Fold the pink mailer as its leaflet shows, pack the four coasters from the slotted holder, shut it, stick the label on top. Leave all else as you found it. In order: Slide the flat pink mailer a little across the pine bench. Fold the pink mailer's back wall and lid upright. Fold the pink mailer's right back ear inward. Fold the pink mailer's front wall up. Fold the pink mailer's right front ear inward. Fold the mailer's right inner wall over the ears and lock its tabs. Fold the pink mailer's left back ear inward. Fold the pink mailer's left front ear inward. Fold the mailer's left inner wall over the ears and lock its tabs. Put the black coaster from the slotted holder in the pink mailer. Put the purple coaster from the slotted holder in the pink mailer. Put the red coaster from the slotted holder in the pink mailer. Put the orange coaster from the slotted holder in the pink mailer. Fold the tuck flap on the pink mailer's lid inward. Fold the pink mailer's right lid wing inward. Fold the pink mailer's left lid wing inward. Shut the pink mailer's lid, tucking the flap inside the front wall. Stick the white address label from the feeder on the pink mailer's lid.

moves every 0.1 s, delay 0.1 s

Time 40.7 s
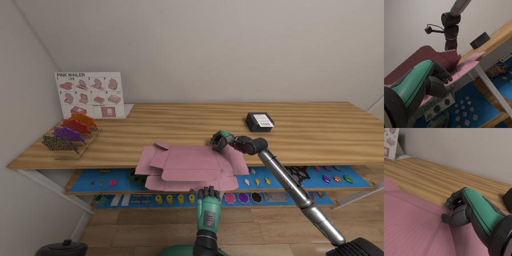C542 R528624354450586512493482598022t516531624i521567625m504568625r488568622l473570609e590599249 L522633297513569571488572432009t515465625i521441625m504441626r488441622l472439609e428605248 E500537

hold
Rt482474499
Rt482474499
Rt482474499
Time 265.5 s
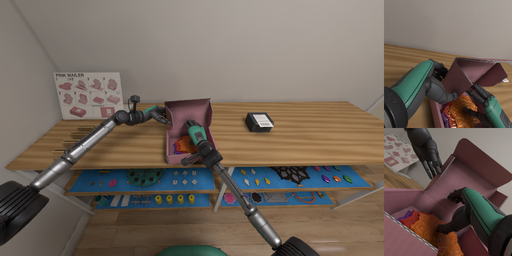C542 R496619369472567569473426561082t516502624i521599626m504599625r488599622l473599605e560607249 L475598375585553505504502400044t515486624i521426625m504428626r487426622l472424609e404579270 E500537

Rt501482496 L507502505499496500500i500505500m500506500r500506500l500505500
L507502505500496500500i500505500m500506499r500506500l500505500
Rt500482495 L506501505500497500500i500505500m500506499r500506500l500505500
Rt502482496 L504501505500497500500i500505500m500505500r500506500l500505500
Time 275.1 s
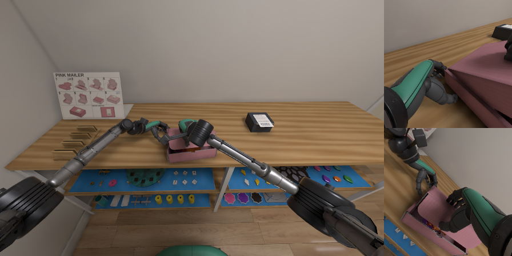C542 R493605350492597525472474592059t515509625i521584625m504583625r487580622l473582610e577587276 L467627372557582493475509404063t515492625i521413625m504414625r488414621l473411609e409580272 E500537

R499506512503499501500
R499504510503499501500t500503500
Rt499503500i500499500m500501500r500505500l500504500 Li500503500
Rt499504500 Li500504500
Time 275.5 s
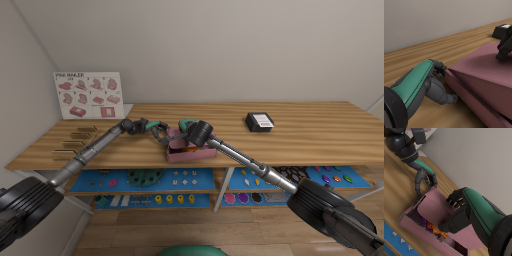C542 R492606352491596527471471591064t516506624i521586625m504583626r487580622l473582610e577588276 L467627372557582493475509404063t515492625i521413625m504414625r488414621l473411609e409580272 E500537

Rt499505500l500504500 L500500499
R500501502501500500500
R501506499504500501500t499506500
R501512496506500502500t499507500
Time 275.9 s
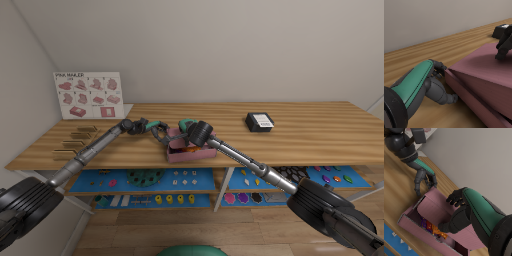C542 R492607352491596528471471591064t515506624i521585625m504584626r487585622l473587610e577588275 L467627372557582493475509404063t515492625i521413625m504414625r488414621l473411609e409580272 E500537

R501512496502500501500t499507500 Li501505500
R501508497497500499500t499507500e501498502
R501504499496500498500
Rt500507500
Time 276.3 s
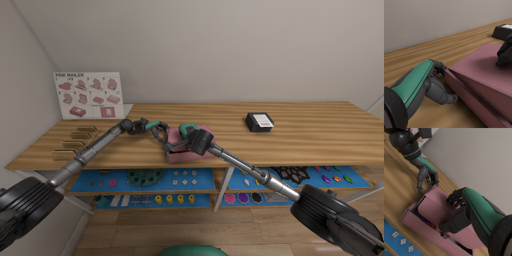C542 R492610350491595529471469591064t515507624i521586625m504586625r487585622l473587610e578589274 L467627372557582493475509404063t515492625i521413625m504414625r488414621l473411609e409580272 E500537

Rt500508500 Li500505500
Ri501498500 Li500506500
R500502502498500499500i501497500m501497500
R500503502492500498500t500509500
R500504501486501496500m501496500
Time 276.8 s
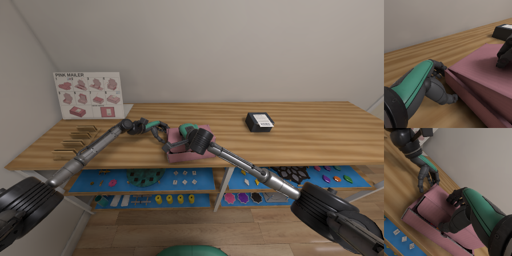C542 R492611350492596527471472591064t515508624i521586625m504586625r487585622l473587610e577588275 L467627372557582493475509404063t515492625i521414625m504414625r488414621l473411609e409580272 E500537

R499502502484501495500i500497500
R499501503483500494500t500509500
R499500503482499494500m500495500
R499500503482500495500t500510500i499497501 Li500506500
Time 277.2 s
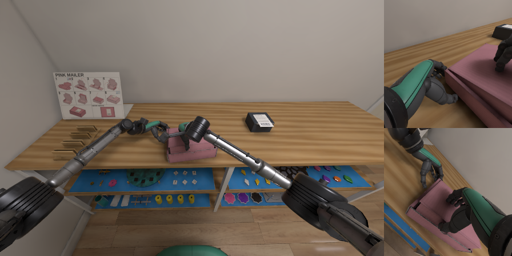C542 R492611350497600508471491595063t515507624i522585625m504586625r487585622l473587610e573585279 L467627372557582493475509404063t515492625i521414625m504414625r488414621l473411609e409580272 E500537

R499500503482500495500
R499502503483500494500t500511500m500495501
R500506502486500496500t500505500m500500501
R500511501490500497500t500495500m500502500
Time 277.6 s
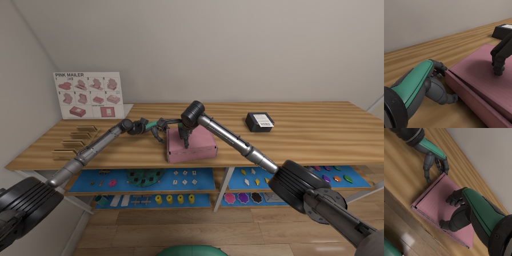C542 R492612350506598481471519594050t515517625i521583626m504582625r487585622l473587610e563579286 L467627372557582493474509404061t515492625i521417625m504414625r488414621l473411609e409580272 E500537

R500508500t500493500i500500499m500503500
Rt500493500 Li501502500
Ri500501500m500501500 Li501501500
Ri500501500
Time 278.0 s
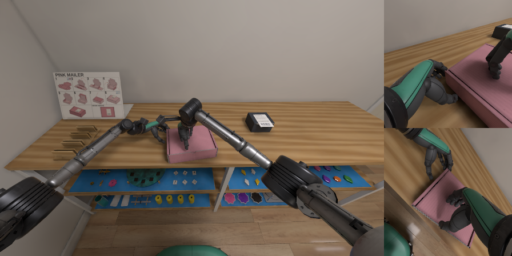C542 R492614350507597475471526592058t515510625i521583625m504584625r487585622l473587610e561579287 L467627372557582493474509404061t515492625i521417625m504414625r488414621l473411609e409580272 E500537

Ri500502500 Li500501500
Li499500500
R501497500 L498497500t500498500i499501500m500503500r500503500l500501500
R504480501i501502500m500501500 L488484501t500496500m500505500r500505500l500503500
R509463505502499501500 L478470501500500501500t500496500i500501500
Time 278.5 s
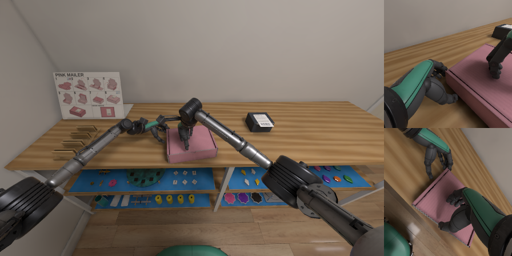C542 R493611349507597475471526592060t515510625i521584625m504584625r487585622l473587610e562578287 L465625372557582492474509404059t515490625i521417625m504417625r488416621l473413610e408580272 E500537

R522464511506499502500 L479464497500502504500t500497500i500502500m499500500l499504500
R536475516509499503500 L488467492500504508500t500489499i500507500m500502500
R544483520510499503500i499500500m500499500e537497494 L500472490500505512500t500499500i500501500m500501500
R546486521510499504500 L509479487500506515500t500492499i500504500m500504500
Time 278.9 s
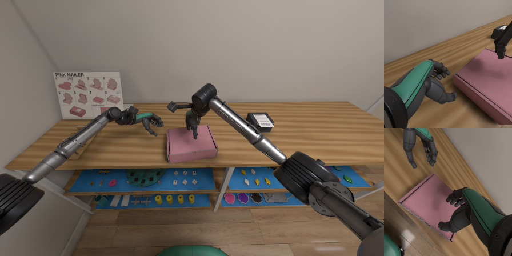C542 R506599357504599487469514594061t515509625i521585625m504585625r487585622l473587610e573576287 L459611369547588491469506405047t515483624i521422625m504419625r488419621l472417610e401573271 E500537

R546487522510499504500 L512483486500507515500t500504500i500498500m500500501
R545487521511499504500 L512483486500507515500e496484506
R544487521511499503500 L512483486500506515500m500499500
R545488521511499503500 L512483486501506515500
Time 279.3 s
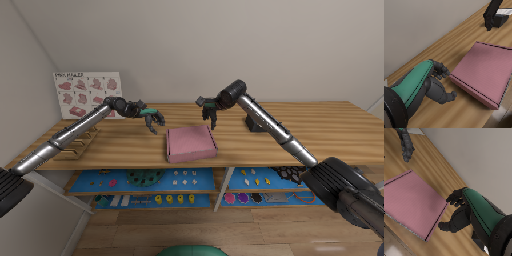C542 R523594365499600501467499594060t515509625i521585625m504584625r487585622l473587610e584575283 L462605364528595488461500408050t515485624i521420625m504420626r488419621l472417610e399568273 E500537

R545488521511499504500 L513484485501506515500
R546487521511499504500 L513483485500507515500
R545487521510499503500 L513483486500507515500
R542489519510499503500 L512485487500506514500
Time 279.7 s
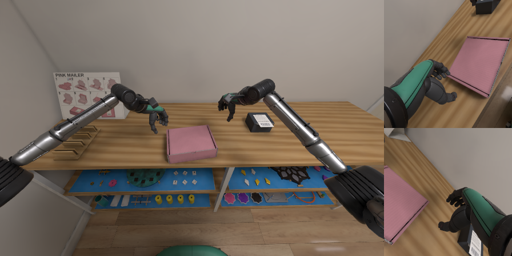C542 R545588377493598518466480592060t515509625i521585625m504584625r487585622l473587610e596574276 L467598357502599488453490412052t515486624i521420625m504420625r488419621l472417610e400562278 E500537

R526493512 L507491491500503509500
R509497504502500501500 L502496497500501504500
hold
hold
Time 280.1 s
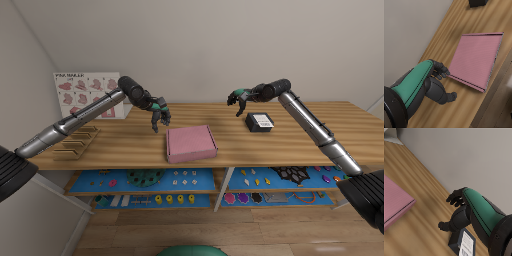C542 R551586380491597524466475591060t515509625i521585625m504584625r487585622l473587610e599573274 L468595355493599488451486414052t515486624i521420625m504420625r488419621l472417610e402561280 E500537

hold
hold
R500500499
L501499499
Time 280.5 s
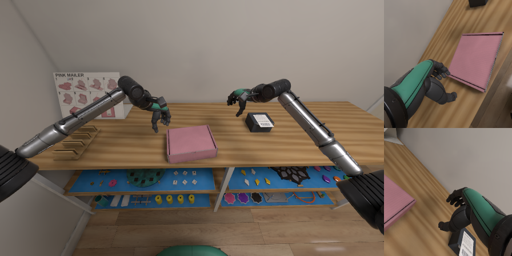C542 R551586380491597524466475591060t515509625i521585625m504584625r487585622l473587610e599573274 L469595355493599488451486414052t515486624i521420625m504420625r488419621l472417610e402561280 E500537

R500499499
hold
L500500500
hold
Rt500499500i500501501
Rt500495500i499506501m500488496r500494499l500499500
Rt500487500i497513500m500470481r501473488l502482499
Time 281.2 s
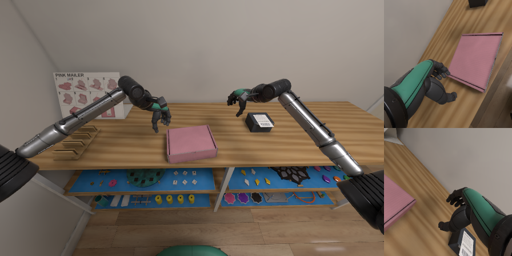C542 R551586380491597524466475591061t515509625i521586626m504584625r487585622l473587610e599573274 L469595355493599488451486414052t515486624i521420625m504420625r488419621l472417610e402561280 E500537

Rt500482499i495514499m501463462r502460469l505460486
Rt500483498i496515497m502472458r503463455l506454462
Rr502482458l504472453
Ri499505499l501492467
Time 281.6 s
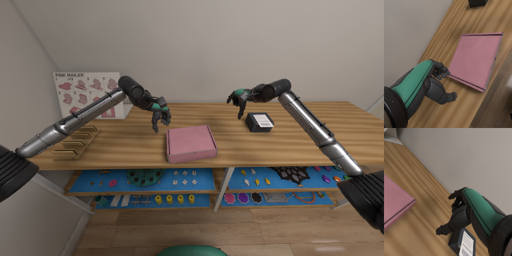C542 R551586380491597524466475591069t515490624i516603624m506544584r490541584l479540585e599573274 L469595355493599488451486414052t515486624i521420625m504420625r488419621l472417610e402561280 E500537

Rm500499494r500500490l500501485
Rm500501496r500500497
Rr500500498
R500501499501499501500l500500498
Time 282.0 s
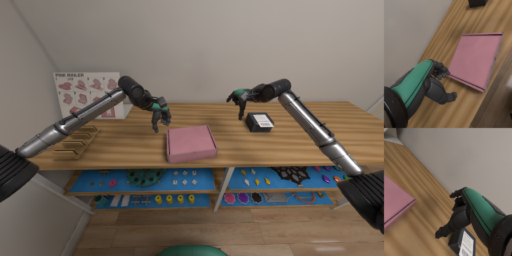C542 R551586380491597524466475591072t515488623i515606624m506543575r490540567l479539561e599573274 L469595355493599488451486414052t515486624i521420625m504420625r488419621l472417610e402561280 E500537

R500503497502496502500e507500494
R501504494504493503500
R502505492505492505500e516498485
R504505490507491507500e521495481
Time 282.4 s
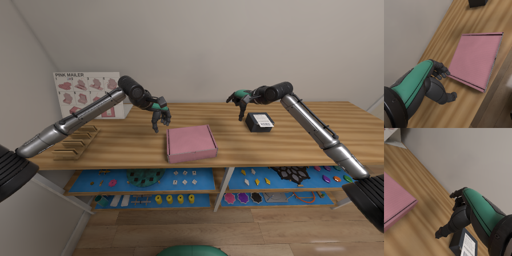C542 R551587378486595527461470587072t515488623i515606624m506544575r490540566l478539559e603573270 L469595355493599488451486414052t515486624i521420625m504420625r488419621l472417610e402561280 E500537

R507504487509490508500e523494477
R511501486511492510500e524493473
R516498486513495511500e525489470
R523496487514499511500e525485469
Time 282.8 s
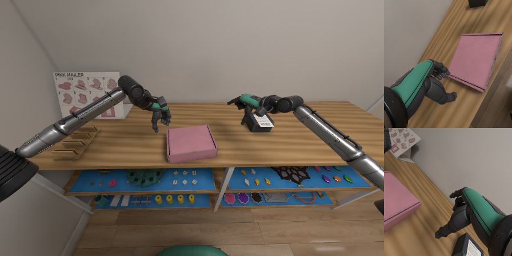C542 R554588373471588538456452576072t515488623i515606624m506544575r490540566l478539559e614570259 L469595355493599488451486414052t515486624i521420625m504420625r488419621l472417610e402561280 E500537

R530494489514504510500e524482469
R538494491512510509500e522479470
R544496492510514507500e519476472
R550498493509517504500e515473475
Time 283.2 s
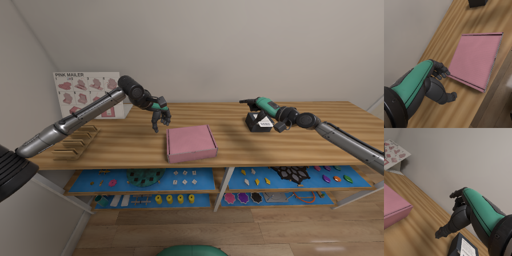C542 R568585369464574557470433568072t515488623i515606624m506544575r490540566l478539559e623560246 L469595355493599488451486414052t515486624i521420625m504420625r488419621l472417610e402561280 E500537

R553501493507520501500e513473478
R551502491504520499500e510475481
R551506491501520497500e507478486
R544506491500517496500e505481489
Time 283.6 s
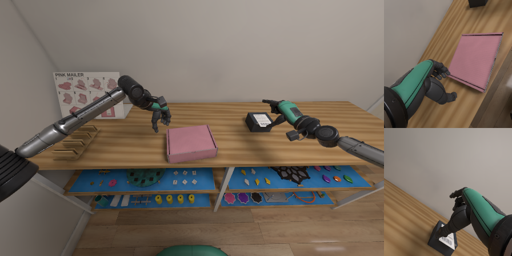C542 R591585367482568571490427567072t515488623i515606624m506544575r490540566l478539559e628549238 L469595355493599488451486414052t515486624i521420625m504420625r488419621l472417610e402561280 E500537

R534506492499513496500
R522503494498509497500
R511501496499505498500
hold
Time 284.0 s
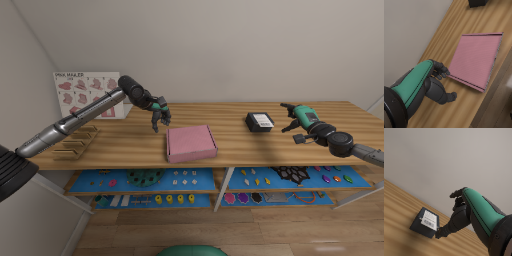C542 R605588364498570572498428569072t515488623i515606624m506544575r490540566l478539559e629544235 L469595355493599488451486414052t515486624i521420625m504420625r488419621l472417610e402561280 E500537

hold
hold
hold
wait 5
R501509500502500500500t500505502i500494502
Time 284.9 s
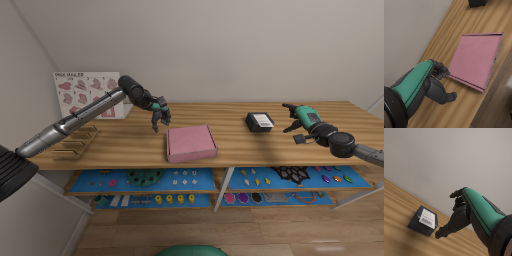C542 R605588363499569572498428569072t515488623i515606624m506544575r490540566l478539559e629544235 L469595355493599488451486414052t515486624i521420625m504420625r488419621l472417610e402561280 E500537

R501518500503500500500t500512502i500488502
R502522499503500501500t500516501i500484501
R503521499504500501500t500512500i500488500
R503521499504500500500i500490500
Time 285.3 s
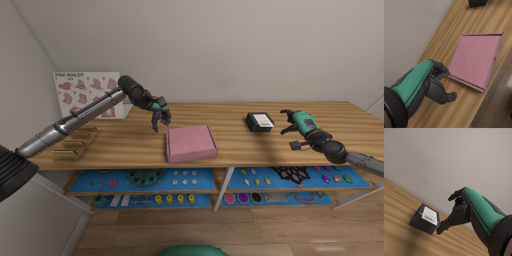C542 R606595363498566575499425566054t515499625i515591626m506544575r490540566l478539559e628549236 L469595355493599488451486414052t515486624i521420625m504420625r488419621l472417610e402561280 E500537

R503521499504500500500i500489500
R502521499504500500500t500501498i500488500
R502521499504500500500t500507500i500489500
R502522500503500500500t500512500i500495500
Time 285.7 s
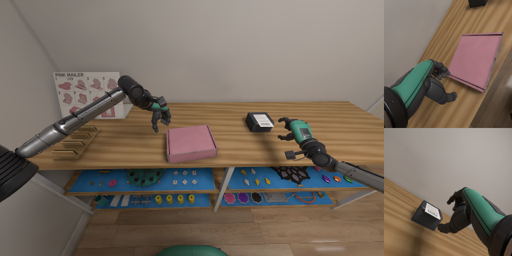C542 R607604363498562579499421562041t515505624i515578626m506544575r490540566l478539559e627556237 L469595355493599488451486414052t515486624i521420625m504420625r488419621l472417610e402561280 E500537

R502521503503500500500t500511500i500495500
R501518508t500510500i500496500
R500515512501500500500t500501500i500498500
R500514515t500506499i500490498m500500499r500500499
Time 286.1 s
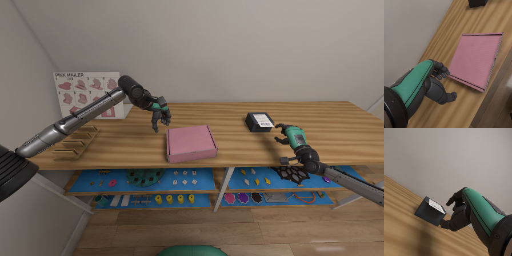C542 R607612366498559581499419559026t515517625i516572626m506544575r490540566l478539559e623565239 L469595355493599488451486414052t515486624i521420625m504420625r488419621l472417610e402561280 E500537

R500513515t500501500i499499500m500499500r500500501
R500507509t500505500r500500501
Rt500506499i500497499m501500500r500501500
Rt501515497i502486496m500500497r500500497l501501498
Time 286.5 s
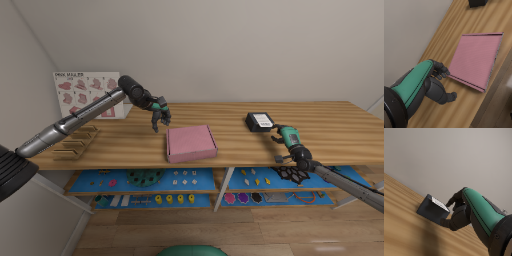C542 R607617371498559581499419559020t515522624i515569625m506543574r490540566l478539559e619571243 L469595355493599488451486414052t515486624i521420625m504420625r488419621l472417610e402561280 E500537

Rt500501500i500501500m500501500r500500499l501500500
Rr500500501
Ri499510502m500500502
Rr500500501l500500501
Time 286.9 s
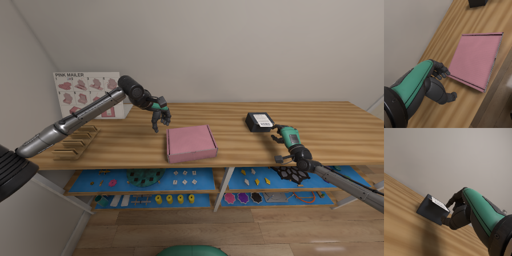C542 R607617371498559581499419559018t515524624i515570625m506544574r490540566l479539559e619571243 L469595355493599488451486414052t515486624i521420625m504420625r488419621l472417610e402561280 E500537

R501500500
hold
hold
hold
R497501519
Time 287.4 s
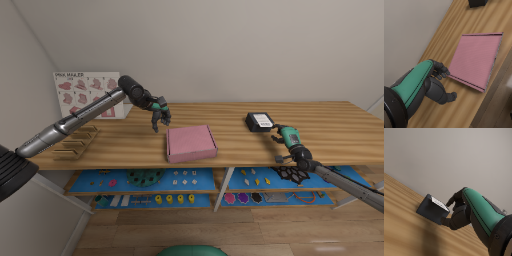C542 R608617371498559581499419559019t515523624i515571625m506543575r490540566l479539560e619571243 L469595355493599488451486414052t515486624i521420625m504420625r488419621l472417610e402561280 E500537

R495503537
R495502538
R498500527
R500499513
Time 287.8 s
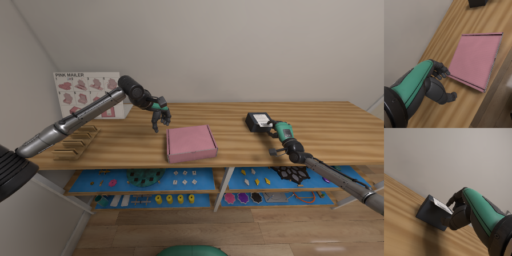C542 R606618383498559581499419559019t515523624i515571625m506543574r490540566l479539560e612576254 L469595355493599488451486414052t515486624i521420625m504420625r488419621l472417610e402561279 E500537

hold
hold
R500499500
Rt500503500i500498500
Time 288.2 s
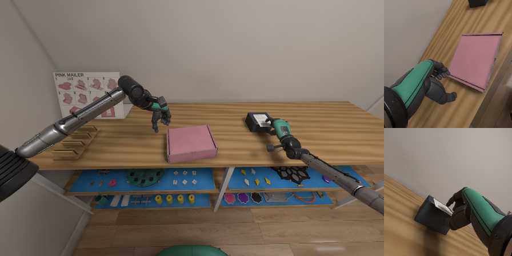C542 R606618385498559581499419559019t515523624i515571625m506543574r490540566l479539560e611576256 L469595355493599488451486414052t515486624i521420625m504420625r488419621l472417610e402561280 E500537

Rt500506500i500496500
hold
Rt500505500i500496500
Rt500504500i500496500
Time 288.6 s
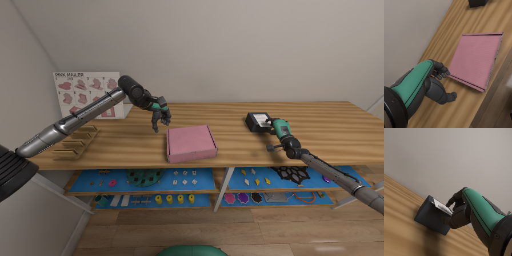C542 R606618386498559581499419559012t515528624i516568625m506543574r490540566l479539560e611576256 L469595355493599488451486414052t515486624i521420625m504420625r488419621l472417610e402561280 E500537

Rt500504500i500496500
Rt500504500i500496500
Rt500504500i500496500
Rt500504500i500496500
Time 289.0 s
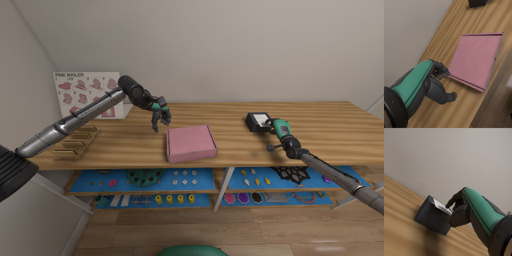C542 R606618386498559581499419559006t515533624i516563625m506543574r490540566l479539560e611576256 L469595355493599488451486414052t515486624i521420625m504420625r488419621l472417610e402561280 E500537

Rt500504500i500495500
Rt499504500i500495500
Rt500504500i501495500
Rt500504500i501495500
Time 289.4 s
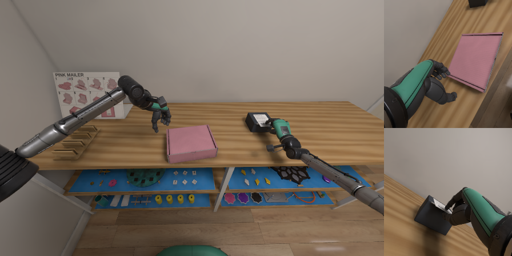C542 R606618386498559581499419559000t515537624i516558626m506543574r490540566l479539560e611576256 L469595355493599488451486414052t515486624i521420625m504420625r488419621l472417610e402561280 E500537

Rt500505500i500498500
Rt500504500
Rt501505498i501494498m500500499r500500499l500500499
Rt501508497i502489496m500500497r500500497l500500498
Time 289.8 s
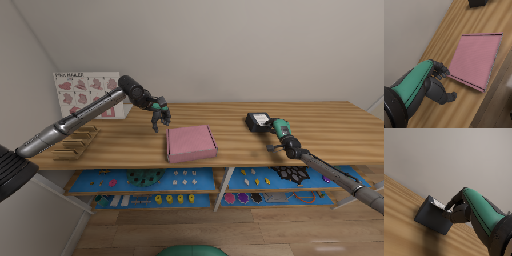C542 R606617385498559581499419559000t515540625i516557626m506543574r490540566l479539560e611576256 L469595355493599488451486414052t515486624i521420625m504420625r488419621l472417610e402561280 E500537

Rt501510496i502486495l501500497
Ri502487495m500500497r500500497
Rt501508497m500500497r500500497l501501497
Rm500500497r500500497
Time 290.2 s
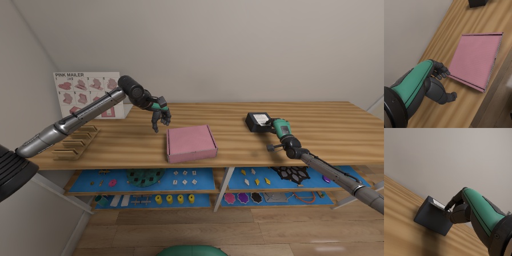C542 R606617386498559581499419559000t515542624i516556626m506543571r490540563l479539557e611576256 L469595355493599488451486414052t515486624i521420625m504420625r488419621l472417610e402561280 E500537

Rm500500497r500500497l500500498
Rm500500497r500500497l500500498
Rm500500497l500500498
Rm500500497r500501497l500501498
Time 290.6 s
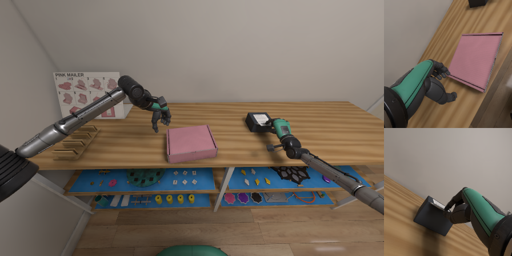C542 R606617386498558581499419558000t515542624i516555625m506544567r490540560l479540554e611576256 L469595355493599488451486414052t515486624i521420625m504420625r488419621l472417610e402561280 E500537

R500502499
R500500494m500500497l500501499
R500499488m500501498r499501499l500501499
R500497483
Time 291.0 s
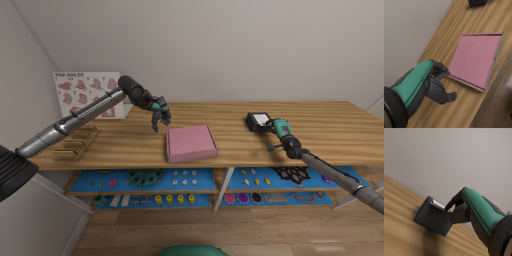C542 R606617385498558581499419558000t515542624i516555625m507544565r490541557l479540552e612576255 L469595355493599488451486414052t515486624i521420625m504420625r488419621l472417610e402561280 E500537

R501495481
R501493481t500508497m500501499r500501499l500501499
R500489480
R500483478e517481479
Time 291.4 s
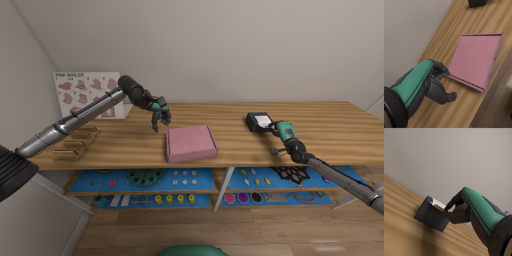C542 R606615377498559581499419559000t515542623i516553625m507545563r490542556l478542551e617573246 L469595355493599488451486414052t515486624i521420625m504420625r488419621l472417610e402561280 E500537

R501477475
R501475472
R500476474
R499485484
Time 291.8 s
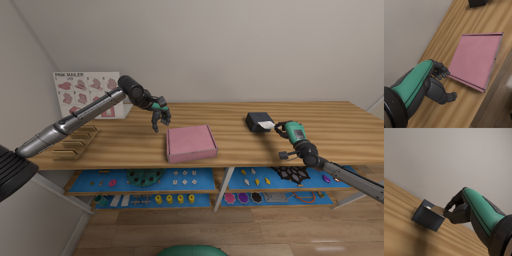C542 R607605365498559581499419559000t515542623i517553625m507545563r490542556l478542551e625560237 L469595355493599488451486414052t515486624i521420625m504420625r488419621l472417610e402561280 E500537

hold
hold
hold
R484483502501498500500 L501500501500501500500
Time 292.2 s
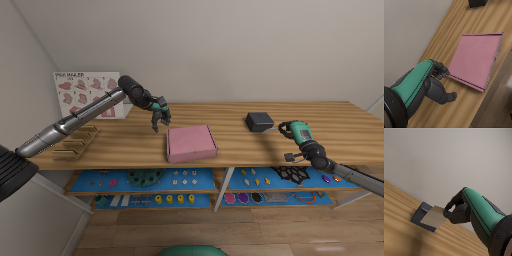C542 R607603363498559581499419559000t515542623i517553625m507545563r490542556l478542551e626558236 L469595355493599488451486414052t515486624i521420625m504420625r488419621l472417610e402561280 E500537

R468466504501497500500 L501500502500502500500
R460460505501496500500 L501501503500503500500
R457464505501496500500 L501501503500503500500
R453475506501496500500 L501501503500503500500
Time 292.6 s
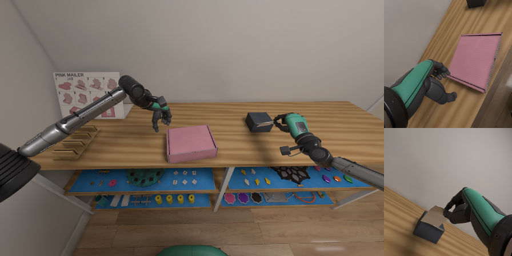C542 R593590365494558581496418558000t515542623i517553625m507545563r490542556l478542551e627556237 L469595356493599488448486416052t515486624i521420625m504420625r488419621l472417610e403561281 E500537

R449485507500495500500 L501501503
R447492507500495500500 L502501504500502500500
R445497507500496500500 L502501504500503500500
R444500505500496500500 L501501503500503500500
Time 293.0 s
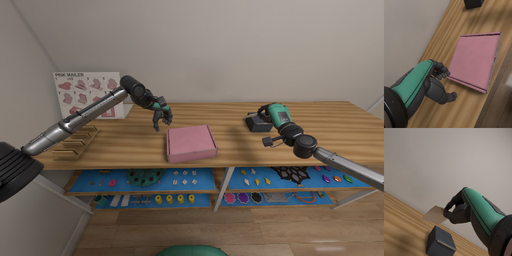C542 R574584367490558581493418557000t515542623i517553625m507545563r490542556l478542551e624562242 L470596357492599488446486417052t515486624i521420625m504420625r488419621l472417610e404561281 E500537

R444502502501496500500 L501501503500503500500
R445504498 L501501503
R446505494 L501501503500502500500
R446506491 L501500503500503500500
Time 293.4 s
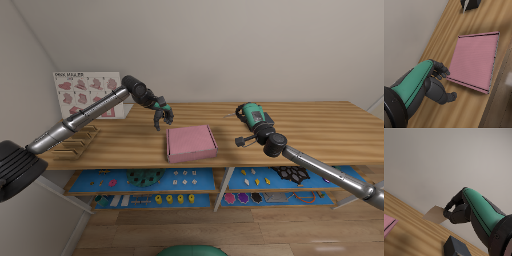C542 R547585368486557581490418556000t515542623i517553625m507545563r490542556l478542551e613575254 L471597359492599488442486420052t515486624i521420625m504420625r488419621l472417610e406561282 E500537

R445507490 L502500503500503500500
R445508490501499500500 L502501503501503499500
R446507491 L502501503
R446507491501500501500 L501501503500502500500
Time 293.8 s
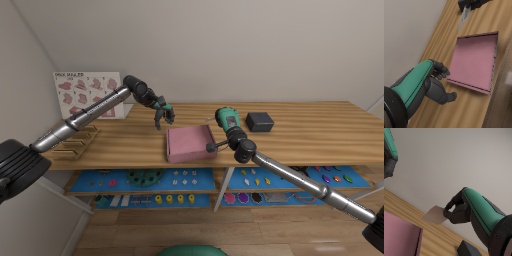C542 R523589364485557581490418556000t515542623i517553625m507545563r490542556l478542551e600585261 L471597360492599489439486422052t515486624i521420625m504420625r488419621l472417610e407561283 E500537

R449506490 L501501503500503500500
R468505493
hold
L501499500
